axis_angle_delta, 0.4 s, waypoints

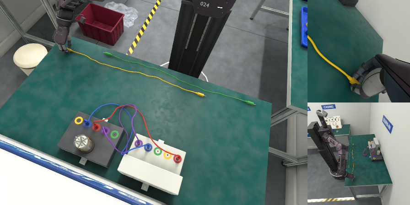R 321 -626 13, 0 -6 -100, 99 -11 0, 7, tips 12 29 104, 19 49 105, 6 48 105, -8 33 49, -18 33 44. Base. Camera 846 -104 713, -44 -5 -90, -23 97 6

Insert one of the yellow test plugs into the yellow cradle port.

position: 0.6 2.2 8.2; rotation: 0.55 -0.55 -0.63 4.7; gripper: 0.0; thumb: 0.3 2.2 -0.9; index: -0.2 -1.0 -0.4; middle: -0.1 -1.1 -0.5; ring: -0.1 0.2 -0.2; little: 0.0 0.2 -0.2
base: 0.0 0.0 0.0
